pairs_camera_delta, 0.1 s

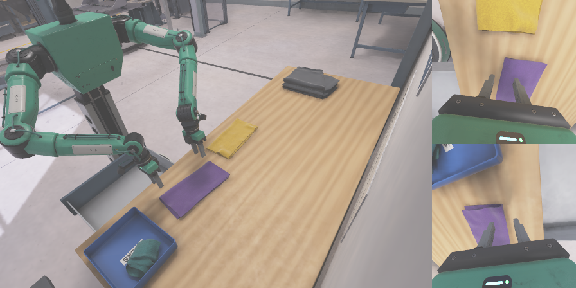R -248 164 1002, 28 79 55, -68 -24 69, 43. L -78 41 1112, 22 82 52, 68 25 -69, 42. Base. Camera 1646, -10 -74 -67

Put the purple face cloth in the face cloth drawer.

R: position x=+10 y=+7 z=-3 rotation rx=+0.1 ry=-0.1 rz=+0.2 | L: position x=+0 y=+6 z=+0 rotation rx=-0.3 ry=+0.2 rz=-0.3
